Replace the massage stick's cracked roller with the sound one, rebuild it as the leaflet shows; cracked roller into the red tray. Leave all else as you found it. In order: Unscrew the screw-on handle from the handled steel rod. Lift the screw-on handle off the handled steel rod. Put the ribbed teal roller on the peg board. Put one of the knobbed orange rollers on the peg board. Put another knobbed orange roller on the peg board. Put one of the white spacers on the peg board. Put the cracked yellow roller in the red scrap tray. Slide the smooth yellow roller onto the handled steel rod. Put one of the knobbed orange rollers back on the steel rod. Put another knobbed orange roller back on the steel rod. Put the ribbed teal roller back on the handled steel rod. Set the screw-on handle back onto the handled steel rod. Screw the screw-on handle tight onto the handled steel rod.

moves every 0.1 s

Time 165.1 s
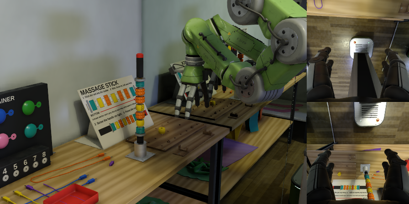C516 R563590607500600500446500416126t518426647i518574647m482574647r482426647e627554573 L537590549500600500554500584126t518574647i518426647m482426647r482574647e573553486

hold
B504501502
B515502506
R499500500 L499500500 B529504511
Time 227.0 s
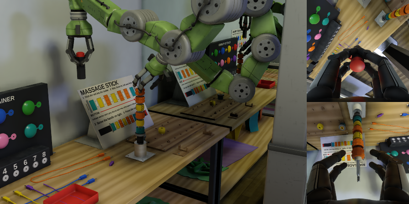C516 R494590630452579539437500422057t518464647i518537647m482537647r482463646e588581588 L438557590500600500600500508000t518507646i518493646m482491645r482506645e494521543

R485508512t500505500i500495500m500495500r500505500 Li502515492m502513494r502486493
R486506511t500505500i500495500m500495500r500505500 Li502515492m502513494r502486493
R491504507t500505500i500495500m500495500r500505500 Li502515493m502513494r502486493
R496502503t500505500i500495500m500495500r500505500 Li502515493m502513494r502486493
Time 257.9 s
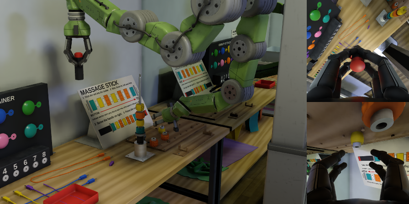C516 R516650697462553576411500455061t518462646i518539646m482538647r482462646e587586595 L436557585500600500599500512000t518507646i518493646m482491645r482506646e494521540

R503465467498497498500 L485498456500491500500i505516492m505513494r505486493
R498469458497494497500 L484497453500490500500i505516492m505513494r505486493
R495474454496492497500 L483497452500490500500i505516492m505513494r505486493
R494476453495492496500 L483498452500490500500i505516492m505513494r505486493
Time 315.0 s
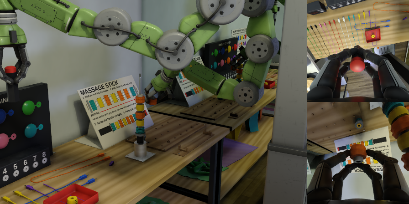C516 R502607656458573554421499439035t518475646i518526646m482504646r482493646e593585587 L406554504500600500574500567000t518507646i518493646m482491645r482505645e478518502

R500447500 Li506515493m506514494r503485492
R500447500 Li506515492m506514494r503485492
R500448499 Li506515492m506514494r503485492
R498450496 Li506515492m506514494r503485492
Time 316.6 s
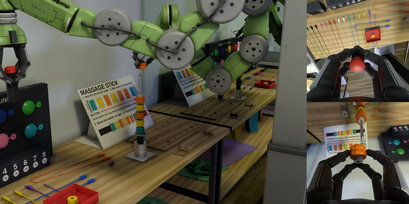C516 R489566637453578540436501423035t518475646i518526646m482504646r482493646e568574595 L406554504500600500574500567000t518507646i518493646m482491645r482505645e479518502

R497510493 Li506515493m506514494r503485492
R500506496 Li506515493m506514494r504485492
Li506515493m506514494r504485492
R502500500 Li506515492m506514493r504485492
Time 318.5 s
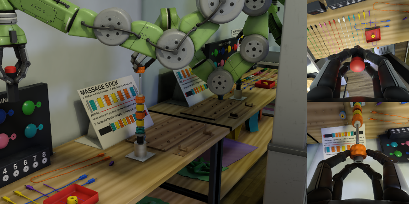C516 R488569634452579539437500422035t518475646i518526646m482504646r482493646e569576594 L406554504500600501574500567000t518507646i518493646m482491645r482505645e479518502

R502507501 Li506515492m506514493r504485492
R502509501 Li506515492m506514493r504485492
R502511500 Li506515493m506514494r504485493
R502511500 Li506515493m506514494r504485492
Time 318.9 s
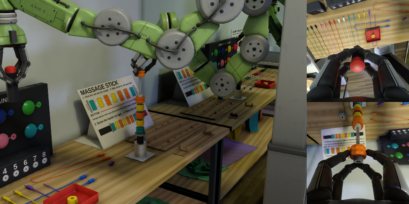C516 R488574635452579539437500423035t518475646i518526646m482504646r482493646e572577594 L406554504500600501574500567000t518507646i518493646m482491645r482506645e479518502

R502511500 Li506515493m506514494r504485492
R502511501 Li506515492m506514494r504485492
R502511501 Li506515492m506514494r504485492
R502511500 Li506515492m506514494r504485492
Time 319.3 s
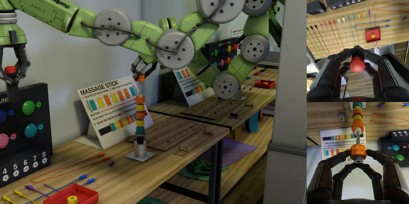C516 R488579635452579539437501423035t518476646i518526646m482504646r482493646e574579593 L406554504500600501574500567000t518507646i518493646m482491645r482505645e479518502

R502514500 Li506515493m506514494r504485492
R502518500 Li506515493m506514494r504485492
R502522500 Li506515493m506514494r504485492
R502524500 Li506515493m506514494r504485492
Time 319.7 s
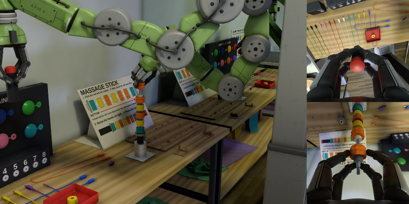C516 R488586635453579539437501423035t518475646i518526646m482504646r482493646e579581592 L406554504500600501574500567000t518507646i518493646m482491645r482505645e479518502

R502520500 Li506515492m506514494r504485492
R502513500 Li506515492m506514494r504485492
R502507500 Li506515492m506514493r504485492
Li506515493m506514494r504485492
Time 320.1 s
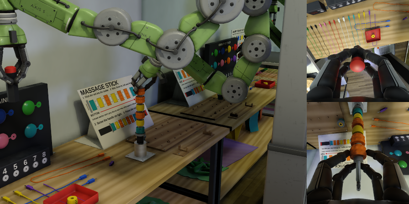C516 R488593635452579539437501423035t518475646i518526646m482504646r482493646e582583590 L406554504500600500574500567000t518507646i518493646m482491645r482506645e479518502

Li506515493m506514494r504485492
Li506515493m506514494r504485492
Rt500509498i500487497m500487494r500512495 Li506515493m506514494r504485492
Rt500504499i500494499m500494498r500505498 Li506515492m506514493r504485492
Rt500499500i500501500m500501500r500499500 Li506515492m506514494r504485492
R502500501 Li506515492m506514494r504485492
Rt500498500i500501500m500502500r500499500 Li506515493m506514494r504485492
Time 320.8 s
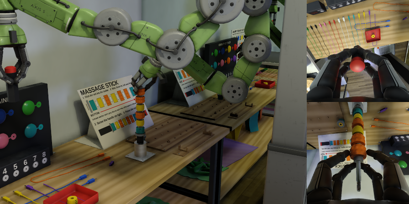C516 R489593635452579539437501422038t518474647i518528647m482505647r482491647e582583590 L406554504500600501574500567000t518507646i518493646m482491645r482505645e479518502

Rt500498500i500502500m500502500r500498500 Li506515493m506514494r504485492
R501499500t500496500i500504500m500504500r500496500 Li506515493m506514494r504485492
Rt500491500i500509500m500514500r500485500 Li506515492m506514493r504485492
Rt500487500i500513500m500525500r500475500 Li506515492m506514493r504485492
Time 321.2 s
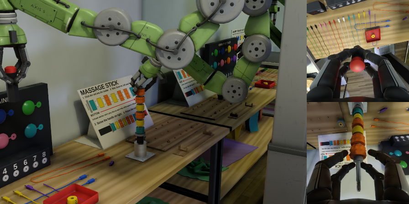C516 R488593635452579539437501422052t518467647i518534647m482514647r482482647e582583590 L406554504500600501574500567000t518507646i518493646m482491645r482506645e479518502

Rt500484500i500516500m500530500r500474500 Li506515492m506514493r504485492
Rt500490500i500510500r500482500 Li506515493m506513494r504485492
Rt500497500i500504500 Li506515493m506513494r504485492
Rt500502500i500499500 Li506515493m506513494r504485492
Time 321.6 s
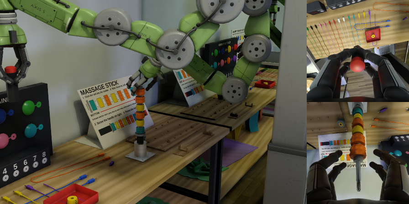C516 R488593635452579539437501422075t518455647i518546647m482539647r482460647e582583590 L406554504500600501574500567000t518507646i518493646m482491645r482506645e479518502

Rt500504500i500497500 Li506515492m506513494r504485492
Ri500496500m500501500 Li506515492m506513494r504485492
R507499496i500496500 Li506515492m506513494r504485492
R514499490 Li506515493m506513494r504485492
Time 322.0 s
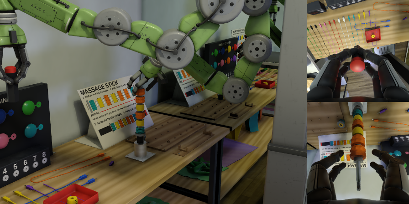C516 R490592633452579539437501422067t518459647i518542647m482540647r482460647e583583590 L406554504500600500574500567000t518507646i518493646m482491645r482506645e479518502

R525498482 Li506515493m506513494r504485492
R534496474 Li506515493m506513494r504485492
R536491473 Li506515492m506513494r504485492
R532483477 Li506515492m506513494r504485492
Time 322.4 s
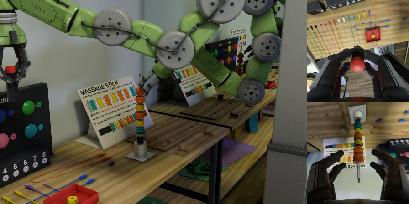C516 R503590623452578540437501422066t518459647i518541647m482540647r482460647e595583587 L406554504500600501574500567000t518507646i518493646m482491645r482506645e479518502

R522471485 Li506515492m506513494r504485492
R512459494 Li506515493m506513494r504485492
R502455507499501500500 Li506515493m506513494r504485492
R495457519499503500500 Li506515493m506513494r504485492
